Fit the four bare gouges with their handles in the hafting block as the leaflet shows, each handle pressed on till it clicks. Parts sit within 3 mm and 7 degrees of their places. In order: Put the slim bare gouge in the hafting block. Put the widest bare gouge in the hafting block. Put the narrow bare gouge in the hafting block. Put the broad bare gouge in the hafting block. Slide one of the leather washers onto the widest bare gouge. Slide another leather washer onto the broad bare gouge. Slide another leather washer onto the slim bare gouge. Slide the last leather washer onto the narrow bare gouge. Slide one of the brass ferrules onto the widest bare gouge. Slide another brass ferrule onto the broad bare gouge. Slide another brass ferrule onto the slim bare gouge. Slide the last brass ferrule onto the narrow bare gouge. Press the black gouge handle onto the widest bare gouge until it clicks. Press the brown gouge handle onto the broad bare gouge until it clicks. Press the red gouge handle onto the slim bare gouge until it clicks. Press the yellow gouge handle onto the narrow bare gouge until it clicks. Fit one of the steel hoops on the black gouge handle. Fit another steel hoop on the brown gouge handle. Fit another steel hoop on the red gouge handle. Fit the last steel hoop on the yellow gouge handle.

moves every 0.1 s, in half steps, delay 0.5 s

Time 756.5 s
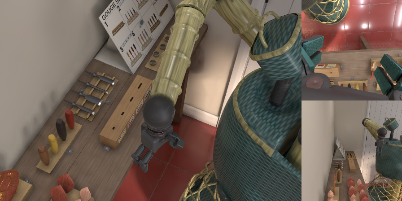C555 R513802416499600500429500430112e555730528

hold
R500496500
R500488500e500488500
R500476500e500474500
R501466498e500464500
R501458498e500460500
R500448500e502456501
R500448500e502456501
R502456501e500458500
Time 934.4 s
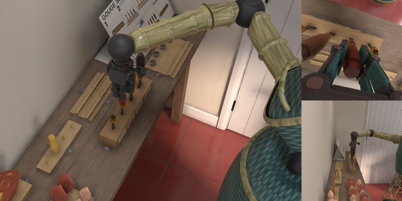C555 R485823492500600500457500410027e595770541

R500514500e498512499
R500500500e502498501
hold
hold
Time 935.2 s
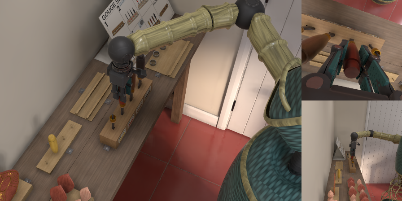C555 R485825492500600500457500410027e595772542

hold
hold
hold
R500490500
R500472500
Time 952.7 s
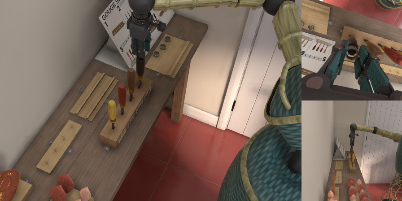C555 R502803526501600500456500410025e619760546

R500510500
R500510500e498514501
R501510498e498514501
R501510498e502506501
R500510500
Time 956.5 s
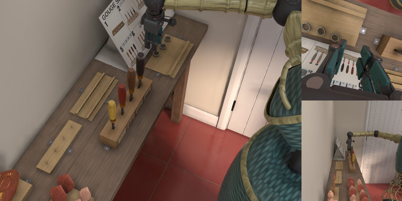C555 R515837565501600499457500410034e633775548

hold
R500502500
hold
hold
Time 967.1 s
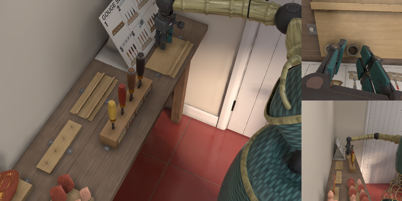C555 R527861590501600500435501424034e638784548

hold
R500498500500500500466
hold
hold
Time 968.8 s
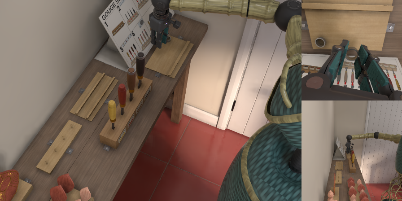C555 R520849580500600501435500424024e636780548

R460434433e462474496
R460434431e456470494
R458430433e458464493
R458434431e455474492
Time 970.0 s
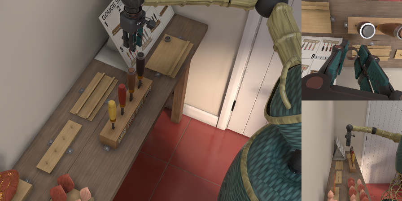C555 R493806535500600500435500424024e612761545

R492510413e464498488
R495514432e470500490
R497518456e483508495
R498520477e486510496
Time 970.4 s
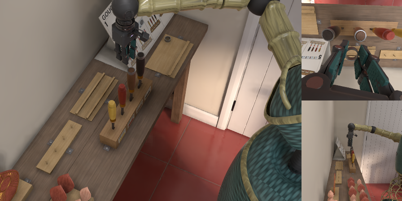C555 R488802517500600501435500424024e604758543

R499520489e492510498
Re498504499
hold
hold
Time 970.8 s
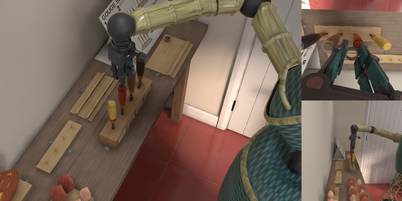C555 R486804495500600501435501424024e596758541

R500502500
R500504500
R500504500
R502506501
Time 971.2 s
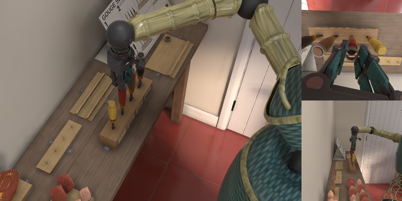C555 R485808492500600500435500424024e595759541

R501510498
R501510498
R500508500
R500508500
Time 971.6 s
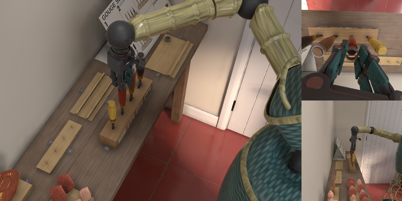C555 R485808492500600500435500424024e595759541

R501510498
R499510498
R498510499
R500508500
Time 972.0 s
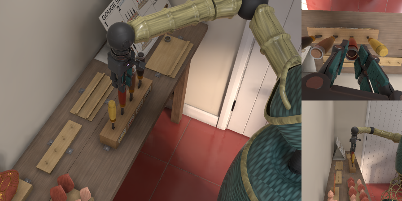C555 R485810492500600500435500424024e595760541

R500508500
R500508500
R500500500
hold
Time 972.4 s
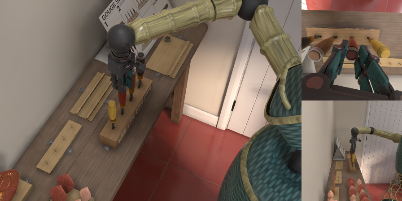C555 R485812492500600500435500424024e595761541

hold
R501500498
hold
hold
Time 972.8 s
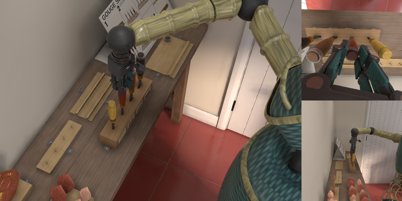C555 R485813492500600500435500424024e595762541

R498500499
R496500499500500500510
hold
hold
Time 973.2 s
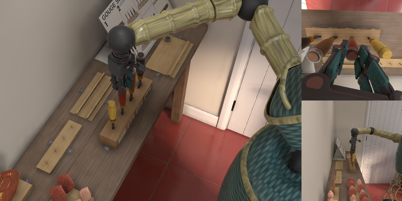C555 R485813492500600500435500424024e595762541

hold
R500496500
R501480502
R508464508
R525456529
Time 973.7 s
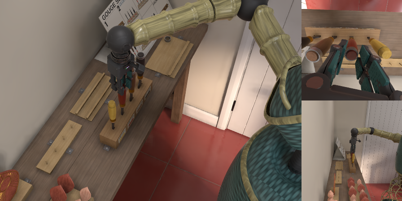C555 R485813492500600500435500424035e595762541

R541460554
R555470573e572494519
R560478578e576500518
R560484578e578504517
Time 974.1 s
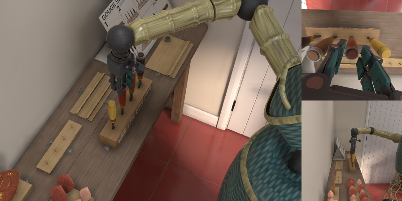C555 R485813492500600500435500424035e595761541

R559486580e576500512
R556498583e570508510
R552510586
R543526588
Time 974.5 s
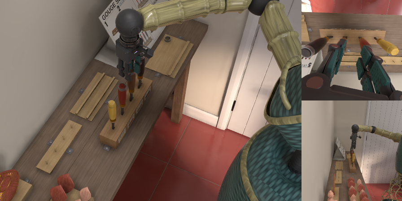C555 R494803503500600500435500424035e606757544

R535538586
R528550582
R523558578e526528503
R520560580502500499500e524530502
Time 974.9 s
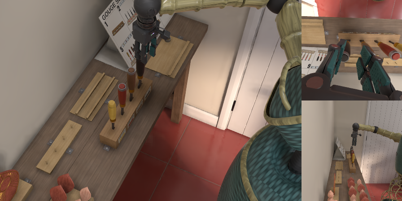C555 R507801520500600500435500424035e624758547

R518560579e522532502
R521562578
R521560578
R519560577
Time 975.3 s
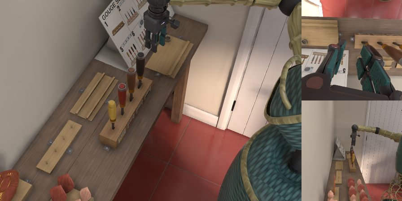C555 R516809540500600499435499424035e635763548

R519560577
R518562579
R518560579
R519560577
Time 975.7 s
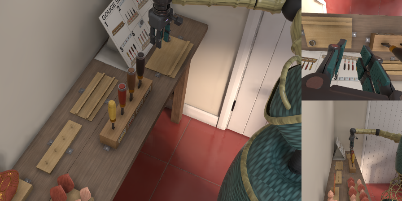C555 R521823557501600500435500424035e640769548

R519560577e494532500
R519558577
R518556573
R513544559
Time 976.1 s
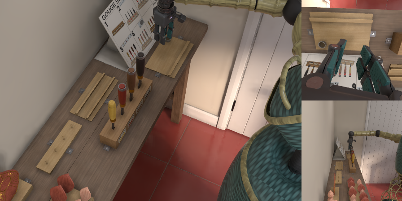C555 R525836575501600500435500424035e642774548

R510534540
R503518519
hold
R498496499
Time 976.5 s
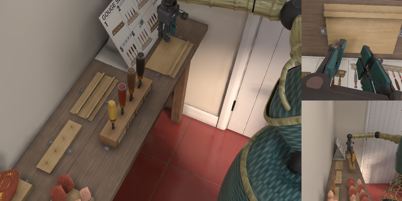C555 R530850593501600500435500424035e641780548

hold
hold
hold
hold
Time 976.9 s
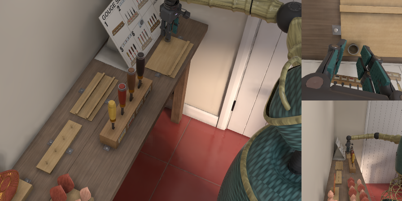C555 R533858602501600500435500424035e639783548

R499498498
hold
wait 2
R497512497
R495526495
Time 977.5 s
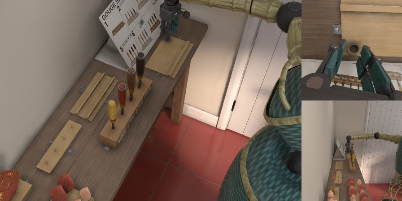C555 R533858602501600500435501424035e639783548

R495530495498500499500
R497526497
R499524498
R501520498
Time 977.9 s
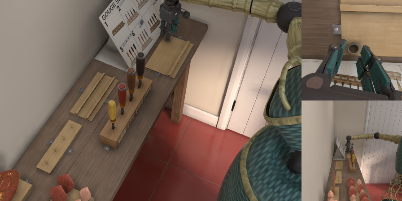C555 R533858602501600501435501424035e639783548

R501510498
R499502498
hold
R498498499500500500465
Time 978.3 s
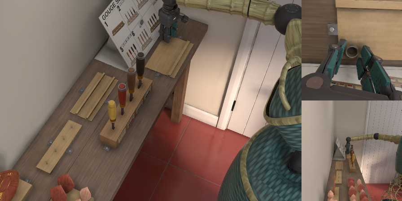C555 R532864602501600500435500424035e637785548

hold
hold
R501498498
R501496498
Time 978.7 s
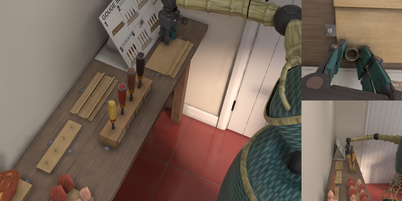C555 R532866602501600500435500424035e637787548

R499480496
R494458490
R483440471e499482502
R471434447501500498500e500480500
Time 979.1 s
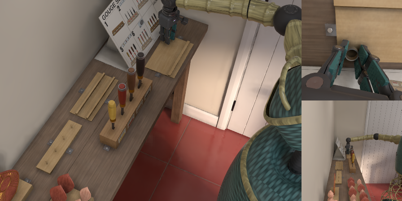C555 R532866602501600499435500424025e637787548

R462436432e494478500
R457438427
R456438424
R455442422
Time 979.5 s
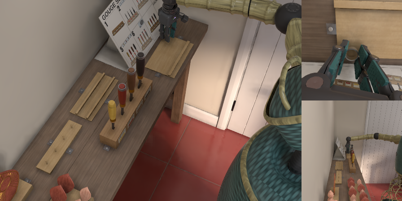C555 R531860600501600500435500424024e637784548

R455440422
R455440422
R457440422e469478498
R457440422e468484498
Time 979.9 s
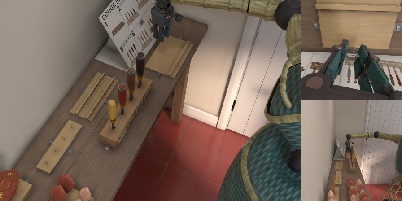C555 R522846585501600501435501424024e636780548

R456440424
R454438424
R457442422
R454440424
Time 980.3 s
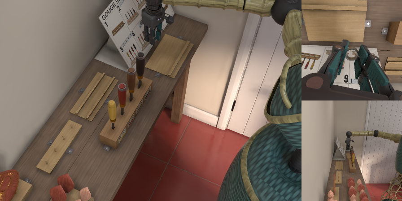C555 R512833569501600500435501424024e631773548

R456442424
R457440422e451474489
R458446418e454476488
R459452414e448480486
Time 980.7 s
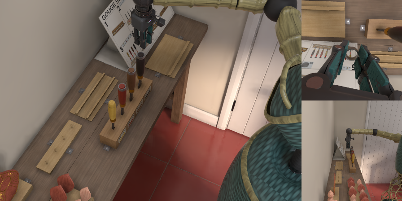C555 R502820552501600500435501424024e623768548

R464464410500500500500
R467478404
R473492400
R478502397
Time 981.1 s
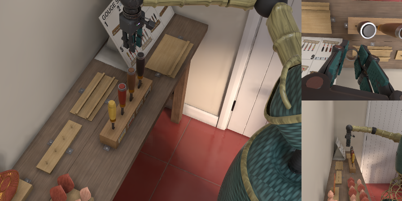C555 R493807535501600500435501424024e613762546

R480510395
R482514396e451504483
R484516398e451510483
R484516403e451506481
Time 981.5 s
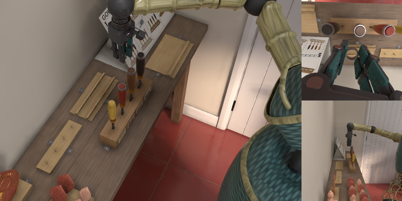C555 R485800515501600501435501424024e602757542

R486516420e459504483
R489518439e470508488
R493522465
R498524485
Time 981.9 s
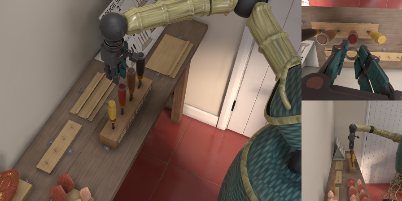C555 R480803492501600501435501424024e591756539

R500514494
R501504498
hold
hold
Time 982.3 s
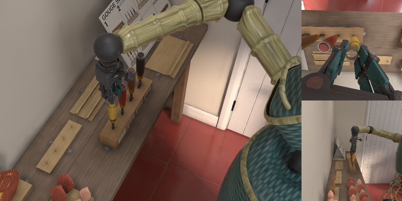C555 R477807476501600501435501424024e581757535

hold
hold
hold
hold
R502502501
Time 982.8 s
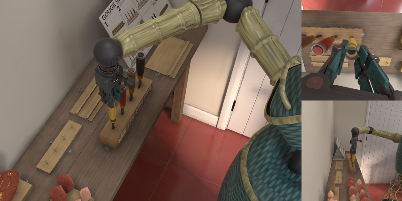C555 R477810475501600500435501424024e580759535

R502504499
R502506499
R500508500
R500508500
R500510500
R501510498
R501508498
R498508499
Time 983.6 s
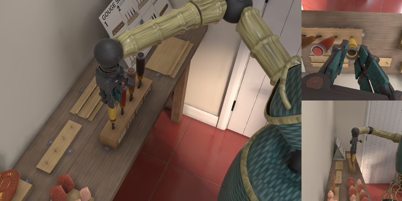C555 R477810475501600500435501424024e581759535

R500510500
R500510500
R500508500
R500508500
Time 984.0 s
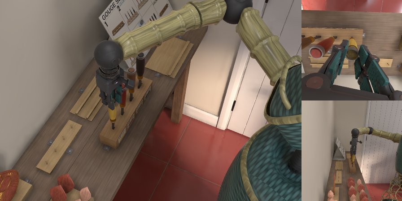C555 R477813475501600500435501424024e581760535

R501510498
R500500500
hold
hold
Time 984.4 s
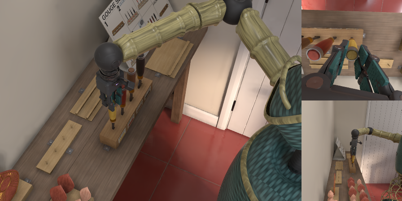C555 R477815475501600500435501424024e581761535

hold
hold
hold
R501500498500500500513
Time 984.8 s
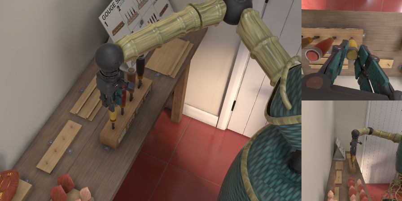C555 R477815475500600500435501424024e581761535

hold
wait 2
R500490500
R500472500
R505450497
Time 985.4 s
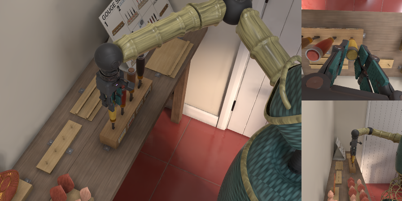C555 R477815475501600500435501424025e581761535

R512430493
R520424489
R526428486e513464499
R526442488e512478501
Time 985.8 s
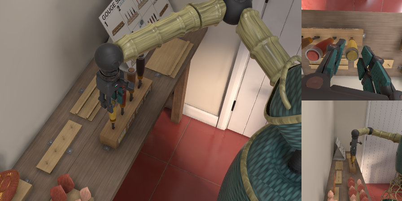C555 R477815475501600500435501424038e581761535

R519460493
R509480496
hold
hold
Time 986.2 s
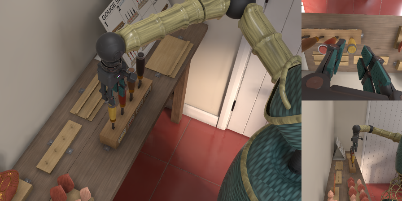C555 R479803474500600500435500424038e582753535

hold
hold
hold
hold
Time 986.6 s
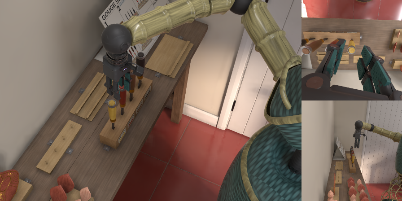C555 R484792472500600500435500424038e585749535

hold
hold
hold
hold
hold
hold
R501498498
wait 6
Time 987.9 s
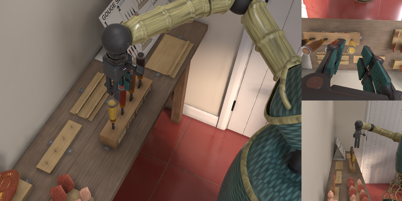C555 R484791471501600500435500424038e585749535

hold
hold
hold
hold
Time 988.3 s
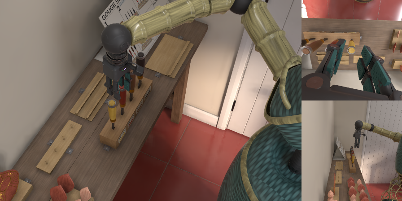C555 R484791471501600500435500424038e585749535

done
